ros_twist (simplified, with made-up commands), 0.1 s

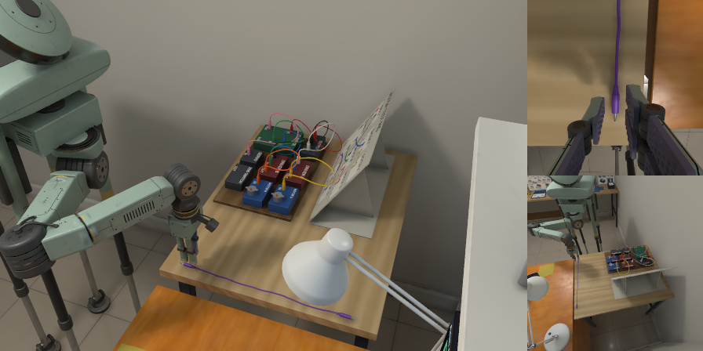R 567 26 60, 0 0 -100, 20 -98 0, 21. Base. Camera 1243 -664 1059, -43 66 -61, 84 54 0

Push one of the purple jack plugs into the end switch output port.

twist: {linear: {x: -0.005, y: 0.002, z: -0.029}, angular: {x: 0.00, y: 0.00, z: 0.00}}
gripper: {position: 0.021}
cmd_vel: {linear: {x: 0.000, y: 0.000}, angular: {z: 0.00}}
